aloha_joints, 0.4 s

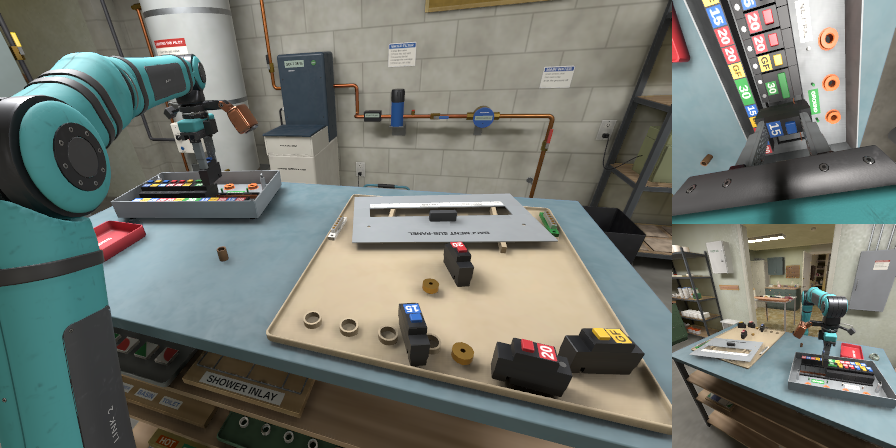R joints -45 17 72 0 91 102, 607 545 1021, 0 0 -100, 84 54 0, 44. Base. Camera 191 -280 1268, 66 57 -49, 63 -78 -6
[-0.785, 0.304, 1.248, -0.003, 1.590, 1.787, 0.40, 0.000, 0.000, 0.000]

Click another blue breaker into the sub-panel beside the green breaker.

[-0.785, 0.299, 1.337, -0.003, 1.505, 1.787, 0.31, 0.000, 0.000, 0.000]
